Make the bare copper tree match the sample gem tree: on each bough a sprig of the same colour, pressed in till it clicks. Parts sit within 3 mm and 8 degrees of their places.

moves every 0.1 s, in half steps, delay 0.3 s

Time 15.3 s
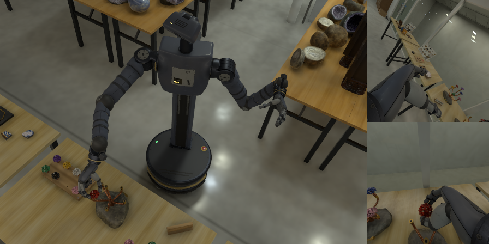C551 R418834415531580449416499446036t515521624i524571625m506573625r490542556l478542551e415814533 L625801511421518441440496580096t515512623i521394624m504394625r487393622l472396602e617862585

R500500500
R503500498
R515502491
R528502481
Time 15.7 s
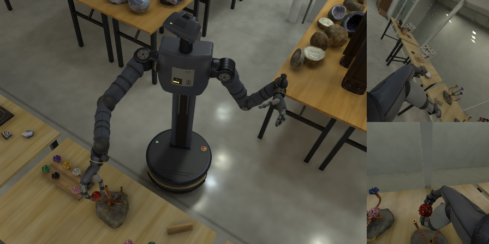C551 R419833414531580448416498446036t515521624i524571625m506573625r490542556l478542551e417813531 L625801511421518441440496580096t515512623i521394624m504394625r487393622l472396602e617862585

R539506472
R544510471
R531518481
R514524492
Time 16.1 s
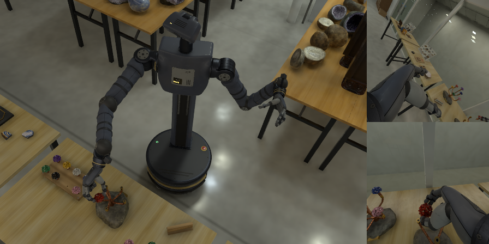C551 R425834410531580448416498446036t515521624i524571625m506573625r490542556l478542551e422812528 L625801511421518441440496580096t515512623i521394624m504394625r487393622l472396602e617862585

R502522499
R500518500
R498516501
R500514500
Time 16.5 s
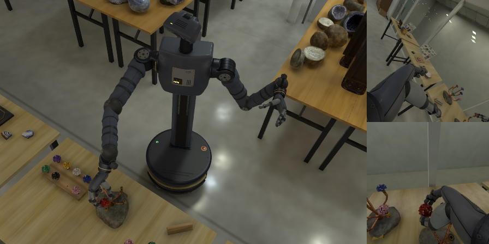C551 R429838407531580449416498446036t515521624i524571625m506573625r490542556l478542551e426813526 L625801511421518441440496580096t515512623i521394624m504394625r487393622l472396602e617862585

hold
R500502500
hold
hold
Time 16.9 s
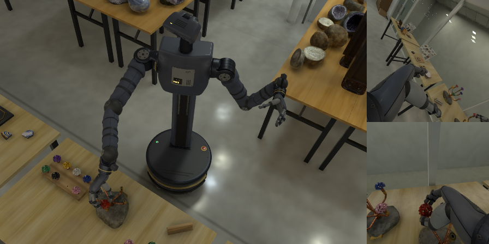C551 R429841407531580448416498446036t515521624i524571625m506573625r490542556l478542551e427814526 L625801511421518441440496580096t515512623i521394624m504394625r487393622l472396602e617862585

R500508500t501523494i499489498m499488496r500501500
R500518500t502532490i499484496m499484494
R500524500t502533489m499483494
R500526503i498484496
R500532500r500500499
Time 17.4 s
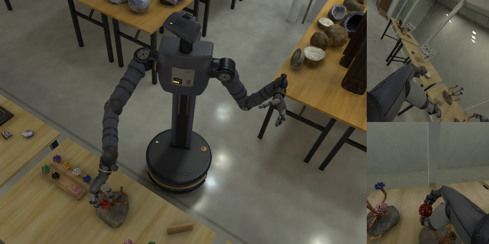C551 R429842407531580448416498446036t515521624i524571625m506573625r490542556l478542551e427815526 L625801511421518441440496580096t515512623i521394624m504394625r487393622l472396602e617862585

R499538498
hold
hold
hold
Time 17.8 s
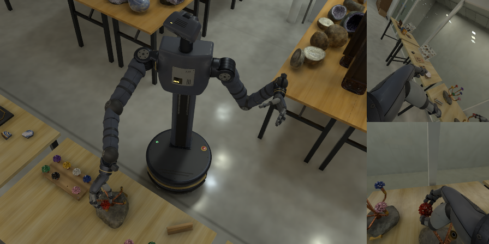C551 R429843408531579447416497446034t517523624i525571626m505572625r490543556l478542551e427816526 L625801512421518441440496580096t515512623i521394624m504394625r487393622l472396602e617862585

R499520498
R499506498t501530490m500485495
R499496498
R499488498t502529491i497484496
R500488500
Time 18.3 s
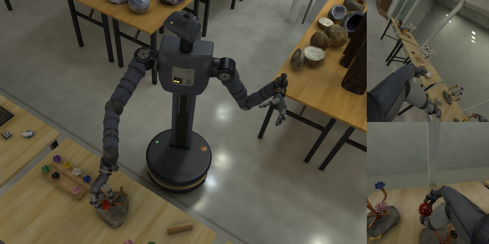C551 R429843408531579447416497446034t517523624i526571626m505572625r490543556l478542551e427816526 L625801512421518441440496580096t515512623i521394624m504394625r487393622l472396602e617862585

hold
R500490500500500500500
hold
Ri498487496m501486495
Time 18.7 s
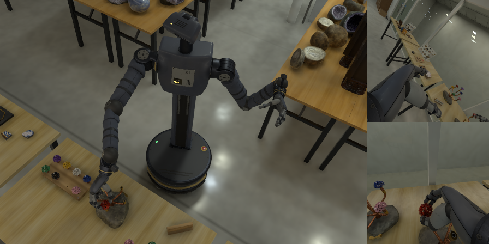C551 R429843407531580449416498446035t515522624i525570626m505572625r490543556l478542551e427815526 L625801511421518441440496580096t515512623i521394624m504394625r487393622l472396602e617862585

Rt503523494i498490497m501489497
R500494503t501508499i499497499m500496499
R500496503t500499500i500501500m500501500
Rt500498500i500502500m500502500
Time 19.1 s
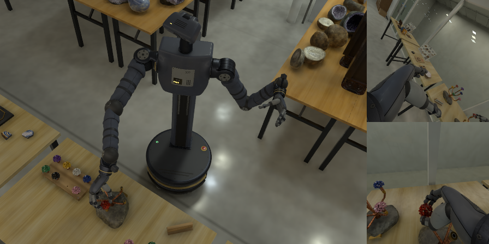C551 R429843407531580449415499447035t515521624i525570625m505572625r490543556l478542551e428815526 L625801511421518441440496580096t515512623i521394624m504394625r487393622l472396602e617862585

R501496502t500497499i500503500m500503499
R501486502t500497499i500504500m500504499
R495476504500502500500t500492500i500509500m500509500r500500503l500499501e490486500
R478460520497512500500t501494500m501508500r500499504l501498505
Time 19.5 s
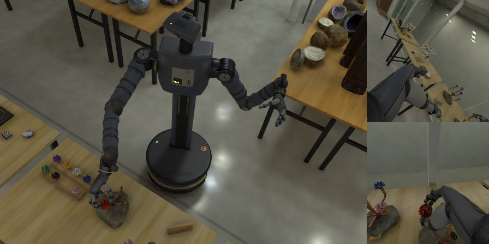C551 R429842407531580448416498446040t514519624i524572625m505575625r490543556l478542551e427815526 L625801511421518441440496580096t515512623i521394624m504394625r487393622l472396602e617862585

R459454539496522501500m501503501r500498507l500499504
R447466556494530499500i499502500r500499504l500499503
R445486566493534498500r500501504l500500502
R450510566493536498500r500500502
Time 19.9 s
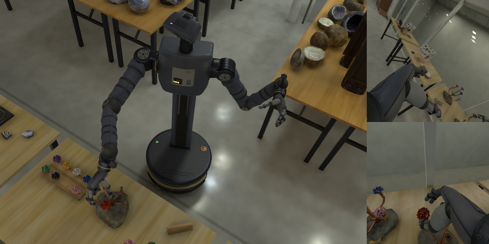C551 R425834411526579445411497454055t515512624i524581625m506583625r490542560l479540555e422814528 L625801511421518441440496580096t515512623i521394624m504394625r487393622l472396602e617862585

R457522562493536501500r500500502l500500502
R464532558493536501500e475528532
R469540555493536501500r500499501l500500502e482526529
R472544552493536501500r500499501
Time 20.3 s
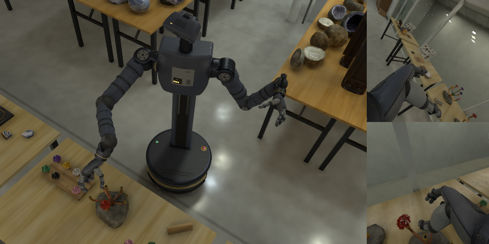C551 R413834424511575435403496478055t515512624i523581625m506581626r490541564l478540557e413819537 L625801511421518441440496580096t515512623i521394624m504394625r487393622l472396602e617862585

R474548551494536499500r500499501
R477550548494538499500r500500501
R480552546493538501500
R483554546493536501500l501499501
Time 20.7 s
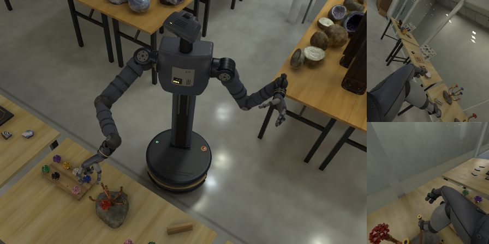C551 R407842436494572431400495504055t515512624i523581625m506581626r490540565l478540559e410826543 L625801511421518441440496580096t515512623i521394624m504394625r487393622l472396602e617862585

R484558545492536499500
R486562544492536499500e515530509
R486568544493536501500e516528508
R486572547493536501500
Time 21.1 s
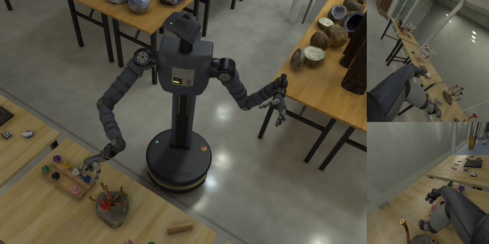C551 R402853446475567431405497531055t515512624i523581625m506581626r490541566l479539560e412833546 L625801511421518441440496580096t515512623i521394624m504394625r487393622l472396602e617862585

R490574546494532499500
R493562536497524500500e531542511
R494544525497518500500e533538510
R498524514e521522507
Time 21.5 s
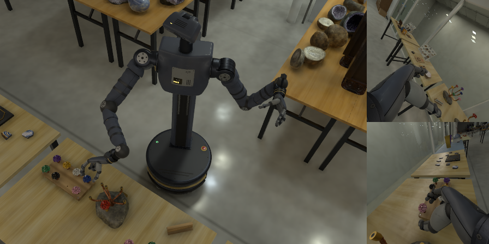C551 R398868456458564436416499554055t515512624i523581625m506581626r490541566l479539560e416840548 L625801511421518441440496580096t515512623i521394624m504394625r487393622l472396602e617862585

hold
R500500500
hold
R498502501
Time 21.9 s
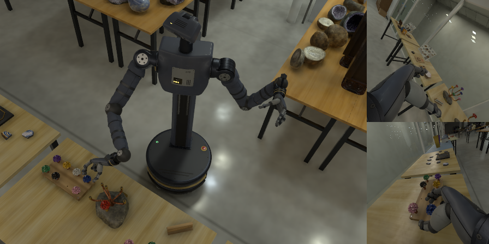C551 R397874459453563438421500561055t515512624i523581625m506581626r490541566l479539560e421845549 L625801511421518441440496580096t515512623i521394624m504394625r487393622l472396602e617862585

R487508510e499510511
R473518518e498520524
R472534519
R477544516t500504501i500497500m500497500
R487544510t500505500i500498500m500497499l500500499
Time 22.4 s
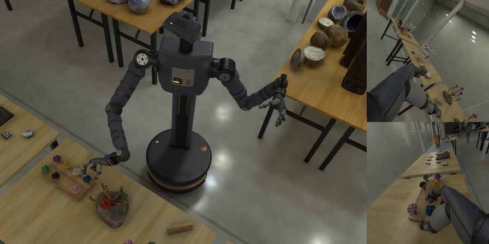C551 R396876460453563439421500561055t515512624i523581625m506581626r490541566l479539560e421846551 L625801511421518441440496580096t515512623i521394624m504394625r487393622l472396602e617862585

R495536504t500504500i500497500l500501500
R500518500t500505500i500498500m500497499
Rt500499500i501500500m501500500l500500501
R501500502t500499500i500499500
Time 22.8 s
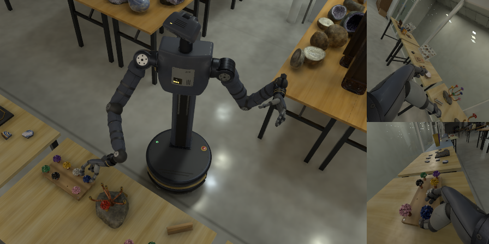C551 R392884463453563439421500561049t515515624i523579625m506579625r490540566l479539559e421849555 L625801511421518441440496580096t515512623i521394624m504394625r487393622l472396602e617862585

Rt499504500i500495500m500496501l500499500
Rt500504500
Rt500504500i500495500m500495500
Rt500504500i500495500m500494500
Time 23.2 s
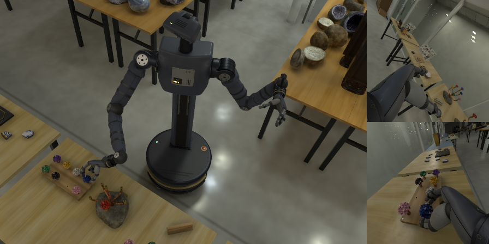C551 R392886463453563438421500561046t515517624i524577625m507577625r490541566l479539560e421850555 L625801511421518441440496580096t515512623i521394624m504394625r487393622l472396602e617862585

R500500500t500499500i500495500m500499499
Ri500495500
Rt500505499i500499499m500497499
Rt501513498i499498499m500494499r500500497l501501498
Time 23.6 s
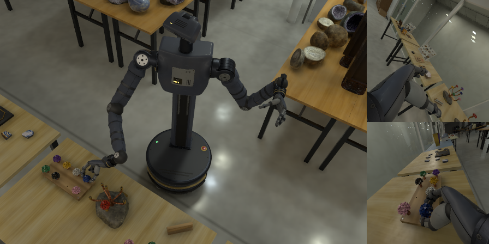C551 R392886463453563439421500561038t515519625i524571626m506573626r490541566l479539560e421850555 L625801511421518441440496580096t515512623i521394624m504394625r487393622l472396602e617862585

Rt501511498i499499499m500496499
Rt501510499i499496500m500495499l501501497
Ri500495499r500500497l501500497
Rm500494498
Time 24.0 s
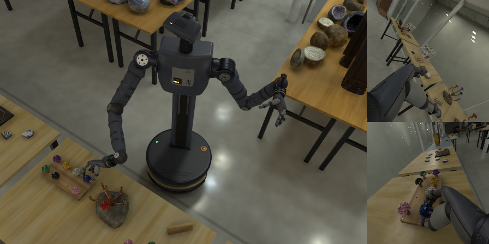C551 R392886463453563439421500561037t515520624i524571625m506573625r490541564l479539558e421850555 L625801511421518441440496580096t515512623i521394624m504394625r487393622l472396602e617862585

Rr500500497l500500498
Rt501510498i499496499r500500497l500500498
hold
R500492500m500495499r500501497l500500498
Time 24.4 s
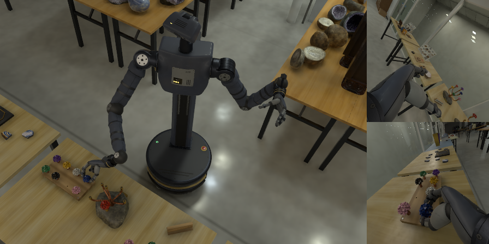C551 R392886463453563438421500561037t515520624i524570625m506572625r490540561l479540555e421850555 L625801511421518441440496580096t515512623i521394624m504394625r487393622l472396602e617862585

R500478500
R501458494500498500500
R503438488500494500500r499501498l500501499
R506424475500486503500e475476491
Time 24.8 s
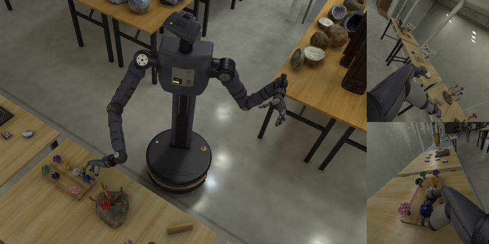C551 R392884463453563439421500561037t515520624i524571625m506573625r491541558l479540553e421849555 L625801511421518441440496580096t515512623i521394624m504394625r487393622l472396602e617862585

R511418461500478503500e475468487
R513418452501472502500r500501499l500501499
R515418445501468502500
R516420442502466503500
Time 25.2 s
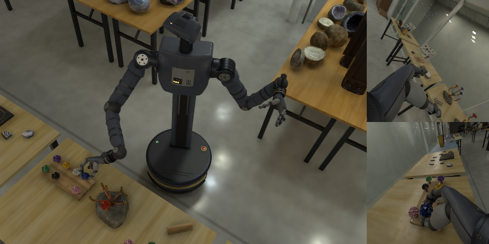C551 R393869458458563434415499553037t515520624i524571625m506573625r490542556l478541552e417845553 L625801511421518441440496580096t515512623i521394624m504394625r487393622l472396602e617862585

R516420442501466504500
R516422442500468503500e489464476
R517428441501472502500e492458471
R515440448501478502500t501511498m500493498e501466472
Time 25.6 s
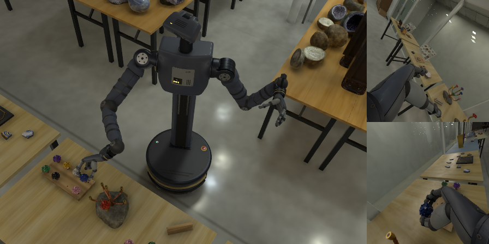C551 R397854447472563428406497534037t515520624i524571625m506573625r490543556l478541551e415840550 L625801511421518441440496580096t515512623i521394624m504394625r487393622l472396602e617862585

R513456462500484500500t501512498i499495499
R510474477500492500500t501514498i499494499m500492498
R503488490
hold
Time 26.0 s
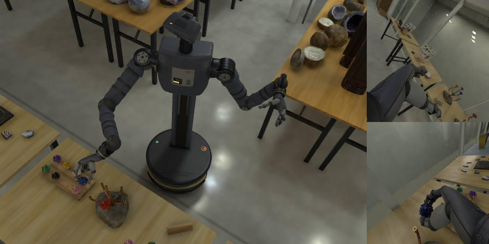C551 R401839434486564424401496515036t515520624i524571625m506572625r490543556l478541551e414831543 L625801511421518441440496580096t515512623i521394624m504394625r487393622l472396602e617862585

hold
R509500485
R519500470
R528506458
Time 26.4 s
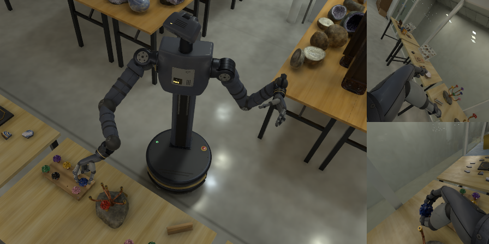C551 R401838433487563424401495514036t515521624i523571625m506572625r490543556l478541551e414830542 L625801511421518441440496580096t515512623i521394624m504394625r487393622l472396602e617862585

R528512458
R520518470
R509522488
R502522499
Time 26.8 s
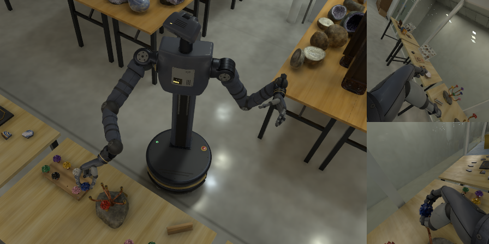C551 R406839425487564424401495514036t515521624i523571625m506572625r490543556l478541551e422828535 L625801511421518441440496580096t515512623i521394624m504394625r487393622l472396602e617862585

R500518500
R500514500
R500514500
hold
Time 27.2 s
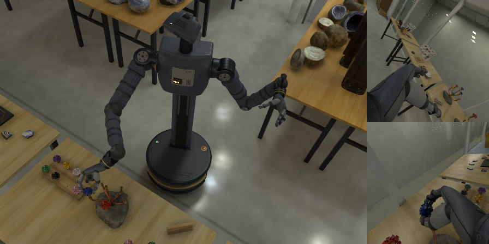C551 R407843423487563424401495514036t515521624i523571625m506572625r490543556l478541551e424829534 L625801511421518441440496580096t515512623i521394624m504394625r487393622l472396602e617862585

hold
hold
R500510500t501522494i499490498m499488496r500500501
R500520500t502531490i499485496m499484494
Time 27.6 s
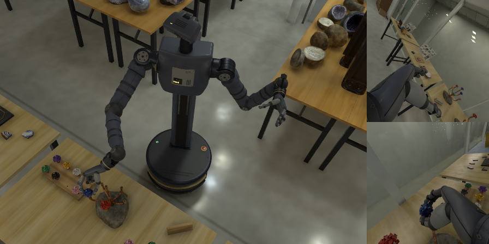C551 R407845423487563424401495514036t515521625i523571625m506572625r490543556l478541551e424830534 L625801511421518441440496580096t515512623i521394624m504394625r487393622l472396602e617862585

R500524500m499483493
R500524503t502532489i498484496m500482493r500501500
R498532501e498504504
R499536498i497483496
R499534498
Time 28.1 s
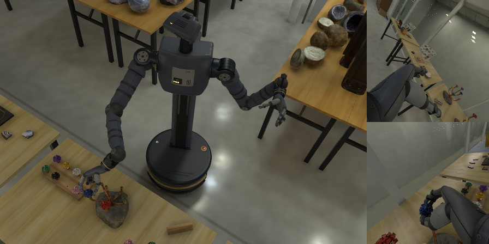C551 R408847423486563423401495514034t516522624i525570625m506572625r490542556l478541551e425831535 L625801511421518441440496580096t515512623i521394624m504394625r487393622l472396602e617862585

Rt500532489m498483494
hold
hold
R499518498t500530490m499483495
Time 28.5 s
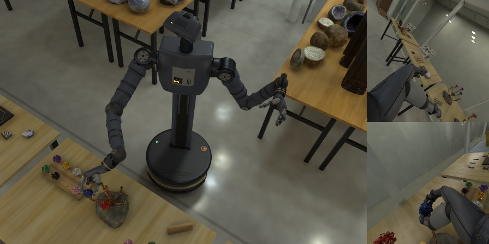C551 R408848424486561422401494514034t519523624i525571626m507572625r490543556l478541551e424831535 L625801512421518441440496580096t515512623i521394624m504394625r487393622l472396602e617862585

R499504498
R499494498503500498500t500529491i497484496m499484495
R499488498
R500486500
hold
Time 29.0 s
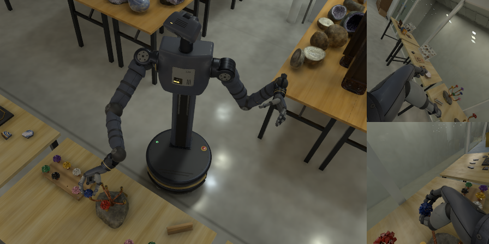C551 R408848424486563423401494513034t518522624i525571626m506572625r490543556l478541551e424831535 L625801511421518441440496580096t515512623i521394624m504394625r487393622l472396602e617862585

hold
hold
R500494503t502515497i499493499m501492498
R500498503t501500500i500501500m501500500
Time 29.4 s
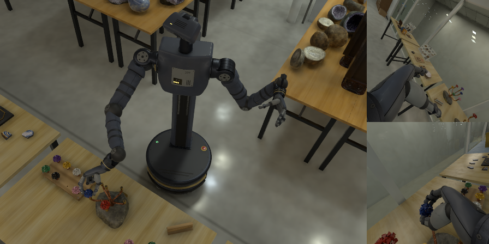C551 R408847423486563424401495514034t515522624i524569625m505572625r490543556l478541551e424830535 L624801510421518441440496580096t515512623i521394624m504394625r487393622l472396602e617862585

Rt500499500i500502500m500502500
R500496503t500498500i500503500m500503500
R501486502t501498500i500504500m499504500
R498478507t501493500i500508500m500507500r500499502l500499501
R487478533t500492500i500509500m501507500r500500504l500499504
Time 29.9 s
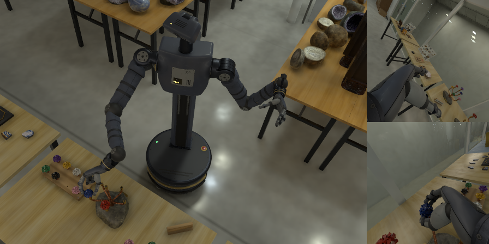C551 R407846423486563423401495513039t515519625i524571626m505574626r490543556l478541551e424830535 L625801511421518441440496580096t515512623i521394624m504394625r487393622l472396602e617862585

R474488561t500495500m501504500r500498506l500499503
R459506577r500499503l501499506e435520566
R448524583m501500500r500497504l501499504
R445536583502506499500r500498503l501499504
